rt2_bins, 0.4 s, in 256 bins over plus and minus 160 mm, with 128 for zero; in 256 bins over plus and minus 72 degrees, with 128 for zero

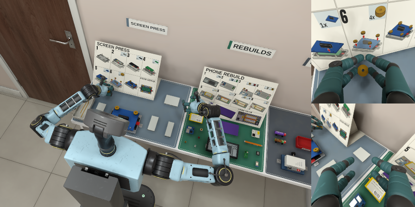R 528 -274 169, 54 54 -64, 71 -71 0, 38, tips 19 -27 131, 19 27 131, -19 27 131, -19 -28 131. L 560 234 56, 70 -19 -69, -26 -96 0, 2, tips 19 13 128, 19 -6 126, -19 -19 131, -19 18 131. Base. Camera -315 -275 1399, 53 12 -84, 27 -96 3

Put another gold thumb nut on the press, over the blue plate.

0 128 128 128 128 128 128 168 128 128 128 128 128 128 128 128 128 128 128 128 92 90 154 128 128 97 251 128 128 128 128 128 128 128 128 128 128 128 128 128 128 128
